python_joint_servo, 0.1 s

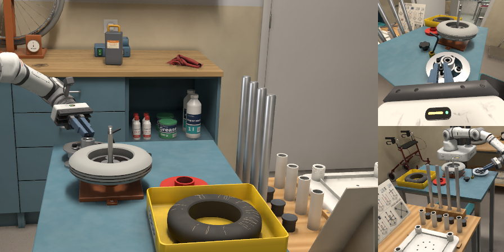R joints -64 77 40 -54 108 -57, 489 491 60, 47 -81 -36, -84 -53 9, 12. Torso joints 489. Base. Camera 511 -932 534, 18 94 -30, 98 -18 4
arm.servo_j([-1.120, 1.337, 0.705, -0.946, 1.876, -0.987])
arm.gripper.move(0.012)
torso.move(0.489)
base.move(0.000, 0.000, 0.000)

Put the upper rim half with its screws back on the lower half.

arm.servo_j([-1.120, 1.344, 0.708, -0.943, 1.871, -0.979])
arm.gripper.move(0.000)
